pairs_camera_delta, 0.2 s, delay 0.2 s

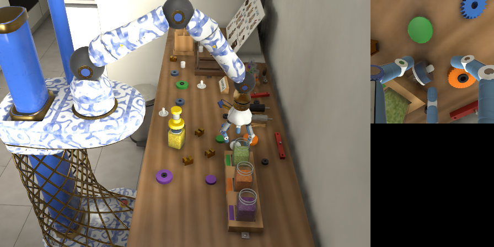R 199 54 1364, -1 77 63, 95 -18 24, 66, tips 0 -41 147, 36 21 147, -35 21 147. Base. Camera 943, 1 -77 -63

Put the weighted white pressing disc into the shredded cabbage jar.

position x=+0 y=+9 z=+7 rotation rx=+0.0 ry=+0.1 rz=-0.1 grip=-1 thumb thumb_x=+0 thumb_y=+1 thumb_z=+0 index index_x=-1 index_y=+0 index_z=+0 middle middle_x=+1 middle_y=-1 middle_z=+0 | base forward=+0 left=+0 turn_left=+0.0
